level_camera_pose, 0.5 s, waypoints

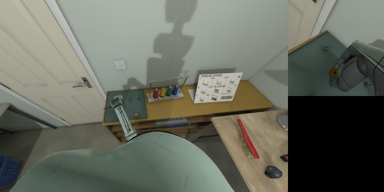R -239 801 472, 0 100 0, -24 0 97, 13, tips 20 33 148, 21 79 150, 8 53 77, -13 51 68. Base. Head 24 54. Camera 865, 0 81 59, 100 0 0
R440700368500600500476500597013t500500500i500500500m500500500r500500500 B500500500 E500500

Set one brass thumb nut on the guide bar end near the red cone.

R456685374500600500476500597000t501513497i502488497 E498500
